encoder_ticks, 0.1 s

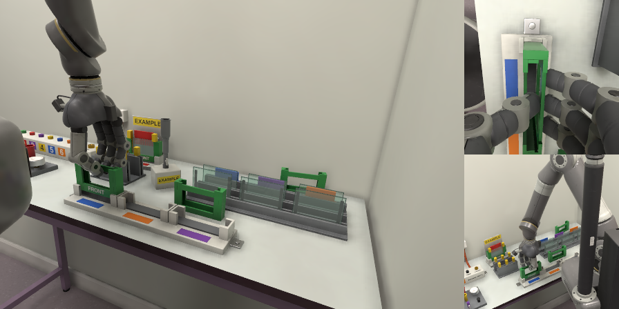R joints -39 27 3 131 -19 20 34, 386 273 92, 11 3 -99, 95 28 11, 0, tips 0 -12 175, 30 9 178, 0 9 178, -30 9 178. Torso joints 820. Camera 98 -325 328, 76 58 -30, 62 -78 7
1609,2350,2087,3534,1828,2279,2431,0,0,-12,175,30,9,178,0,9,178,-30,9,178,820

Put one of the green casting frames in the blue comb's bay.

1603,2365,2080,3534,1828,2261,2442,0,0,4,167,30,1,174,0,1,174,-30,0,174,820
